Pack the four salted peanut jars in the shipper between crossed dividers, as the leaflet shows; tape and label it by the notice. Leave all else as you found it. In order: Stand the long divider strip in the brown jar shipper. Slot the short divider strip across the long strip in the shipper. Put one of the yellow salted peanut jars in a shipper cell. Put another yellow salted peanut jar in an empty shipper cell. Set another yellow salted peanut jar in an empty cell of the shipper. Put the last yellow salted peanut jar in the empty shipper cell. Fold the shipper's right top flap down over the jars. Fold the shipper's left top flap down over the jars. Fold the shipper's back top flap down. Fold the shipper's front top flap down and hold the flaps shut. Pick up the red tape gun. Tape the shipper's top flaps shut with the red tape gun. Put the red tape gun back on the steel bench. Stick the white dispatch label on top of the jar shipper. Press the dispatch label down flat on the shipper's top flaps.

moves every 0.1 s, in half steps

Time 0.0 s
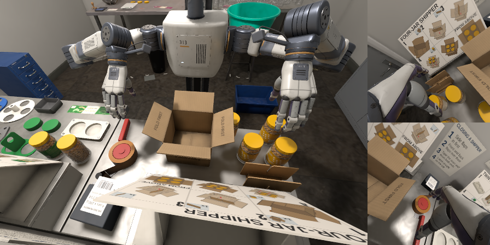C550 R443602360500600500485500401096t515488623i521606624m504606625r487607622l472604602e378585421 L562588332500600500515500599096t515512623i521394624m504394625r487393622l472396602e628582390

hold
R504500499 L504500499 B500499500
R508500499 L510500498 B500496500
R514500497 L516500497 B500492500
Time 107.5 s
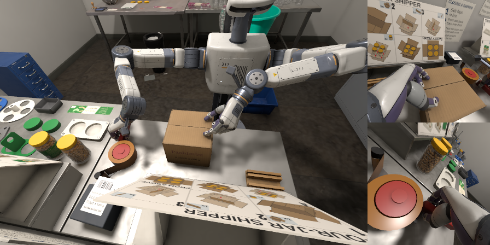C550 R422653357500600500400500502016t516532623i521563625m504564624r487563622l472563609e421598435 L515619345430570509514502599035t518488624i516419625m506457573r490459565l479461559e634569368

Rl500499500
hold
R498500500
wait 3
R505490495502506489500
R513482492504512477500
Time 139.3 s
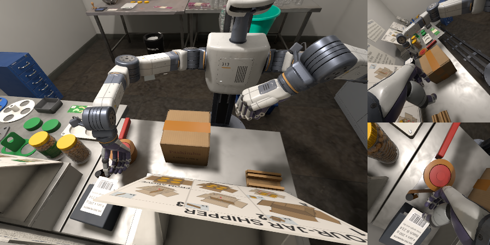C550 R427638311483567428515574566016t515531624i521562625m504563625r488563622l472565609e434595408 L546597336500600501599500489021t515478624i515428625m506457575r490460566l479461560e637577365

hold
hold
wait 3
R498500500
hold
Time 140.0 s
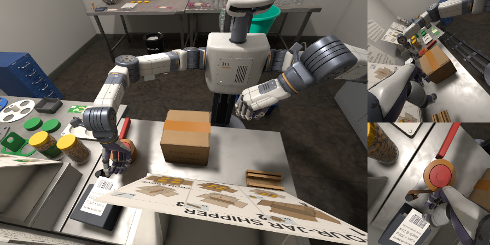C550 R427639311483567428515574566016t515531624i521562625m504563625r488563622l472565609e434596408 L546597336500600501599500489021t515478624i515428625m506457575r490460566l479461560e637577365

R498502498
hold
hold
hold
R498500490
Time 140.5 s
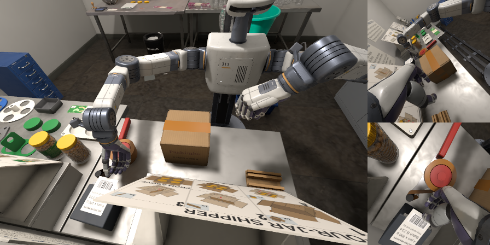C550 R427639311483567428515574566016t515531624i521562625m504563625r488563622l472565609e434596408 L546597336500600501599500489021t515478624i515428625m506457575r490460566l479461560e637577365

R496500478
R495502472
R495502472
R496500476498500498500
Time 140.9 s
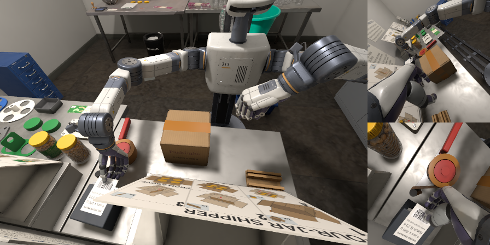C550 R426639305483567428515574566016t515531624i521562625m504563625r488563622l472565609e438596403 L546597336500600501599500489021t515478624i515428625m506457575r490460566l479461560e637577365

R496498478t500505500i500496500m500495500r500494500l500495500
R495494485
R498488490t500505500i500496500m500495500r500494500l500495500
R499486494t500505500i500495500m500495500r500494500l500495500
